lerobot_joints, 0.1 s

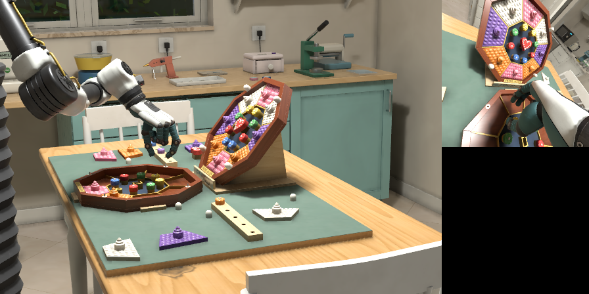R joints -22 37 112 -2 -92 99, 272 -483 878, 0 0 -100, 8 -100 0, 32, tips 15 23 124, 24 70 126, 6 70 125, -10 40 64, -22 39 59. Torso joints 446. Base. Camera -1384 -1283 1331, 91 35 -24, 35 -94 -2
{"j1.pos": -22.3, "j2.pos": 37.3, "j3.pos": 112.3, "j4.pos": -2.5, "j5.pos": -91.7, "j6.pos": 99.4, "grip.pos": 33, "thumb_x.pos": 14.6, "thumb_y.pos": 23.2, "thumb_z.pos": 123.9, "index_x.pos": 23.7, "index_y.pos": 70.1, "index_z.pos": 125.7, "middle_x.pos": 6.2, "middle_y.pos": 70.2, "middle_z.pos": 125.2, "ring_x.pos": -10.0, "ring_y.pos": 40.2, "ring_z.pos": 64.2, "little_x.pos": -21.7, "little_y.pos": 39.1, "little_z.pos": 59.4, "t1.pos": 445.9, "forward.pos": 0.0, "left.pos": 0.0, "turn_left.pos": 0.0}

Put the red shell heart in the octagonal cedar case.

{"j1.pos": -21.4, "j2.pos": 36.7, "j3.pos": 111.8, "j4.pos": -3.0, "j5.pos": -91.8, "j6.pos": 98.7, "grip.pos": 36, "thumb_x.pos": 14.5, "thumb_y.pos": 17.2, "thumb_z.pos": 123.9, "index_x.pos": 23.6, "index_y.pos": 76.1, "index_z.pos": 125.2, "middle_x.pos": 6.2, "middle_y.pos": 76.1, "middle_z.pos": 125.2, "ring_x.pos": -10.0, "ring_y.pos": 40.2, "ring_z.pos": 65.6, "little_x.pos": -21.4, "little_y.pos": 39.1, "little_z.pos": 59.6, "t1.pos": 445.9, "forward.pos": 0.0, "left.pos": 0.0, "turn_left.pos": 0.0}
